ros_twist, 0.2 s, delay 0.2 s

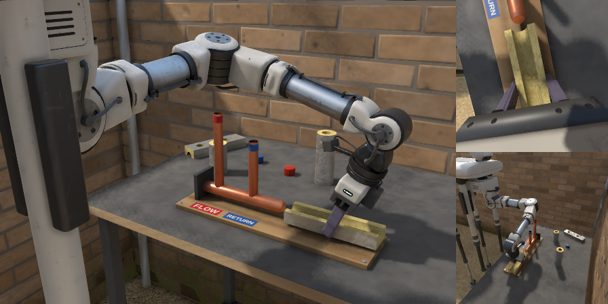R 623 -285 35, -1 37 -93, 100 0 -1, 53. Base. Camera -143 -563 483, 77 53 -35, 56 -82 -2

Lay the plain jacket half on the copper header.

twist: {linear: {x: 0.003, y: 0.043, z: -0.017}, angular: {x: 0.00, y: 0.00, z: 0.00}}
gripper: {position: 0.052}
cmd_vel: {linear: {x: 0.000, y: 0.000}, angular: {z: 0.00}}
